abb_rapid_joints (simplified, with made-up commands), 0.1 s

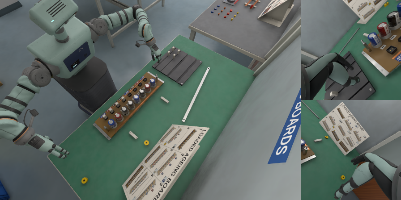R joints 36 86 20 109 119 -115 63, 501 -421 231, 0 0 -100, 100 0 0, 81, tips 13 -10 103, 18 89 104, 3 90 105. L joints 47 84 -18 123 92 -86 70, 528 301 98, 0 -1 -100, -99 11 0, 14, tips 13 -21 104, 13 -58 105, 6 -37 62. Torso joints 122. Base. Camera 892 -281 832, -28 37 -89, 84 55 -3
T_ROB_R: MoveAbsJ [36.0,85.7,20.4,108.7,118.9,-115.2,63.5], v10, fine, tool0;
T_ROB_R: g_MoveTo 80.6;
T_ROB_R: Set_thumb [12.6,-10.5,103.3];
T_ROB_R: Set_index [17.8,89.1,104.2];
T_ROB_R: Set_middle [3.5,89.7,105.2];
T_ROB_L: MoveAbsJ [46.6,84.3,-17.8,123.3,92.0,-86.4,70.0], v10, fine, tool0;
T_ROB_L: g_MoveTo 13.7;
T_ROB_L: Set_thumb [12.8,-20.9,104.4];
T_ROB_L: Set_index [12.9,-57.7,105.3];
T_ROB_L: Set_middle [5.6,-36.8,61.9];
Set_torso [121.7];
Set_base [0.0,0.0,0.0];

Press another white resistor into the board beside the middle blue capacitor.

T_ROB_R: MoveAbsJ [36.2,86.0,20.1,108.6,119.0,-115.2,63.5], v20, fine, tool0;
T_ROB_R: Set_thumb [12.6,-10.3,103.3];
T_ROB_R: Set_index [17.8,89.0,104.3];
T_ROB_R: Set_middle [3.4,89.6,105.3];
T_ROB_L: MoveAbsJ [32.4,90.4,-7.2,115.4,94.9,-75.0,53.5], v600, fine, tool0;
T_ROB_L: g_MoveTo 13.8;
T_ROB_L: Set_thumb [13.2,-21.5,104.5];
T_ROB_L: Set_index [12.8,-57.5,105.3];
T_ROB_L: Set_middle [5.6,-36.8,62.3];
Set_torso [120.7];
